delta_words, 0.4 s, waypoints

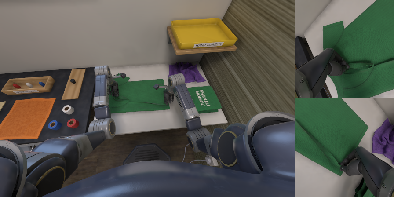R 134 668 350, 5 87 -49, -9 49 87, 0, tips 16 37 125, 21 51 126, 7 52 126, -12 47 122, -28 49 110. L -226 660 408, 5 87 -49, 9 -49 -87, 0, tips 13 -47 123, 22 -46 124, 2 -51 127, -12 -47 122, -28 -49 109. Base. Head -6 60. Camera 1497, 0 87 50, 100 0 0

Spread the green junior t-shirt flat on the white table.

R down 2 tipaway 0t506548471i497472486m497486492r500500500l500500500 L down 8 away 1 tipaway 0t509461474i496523486m503516491r500499500l500500500 B500500500
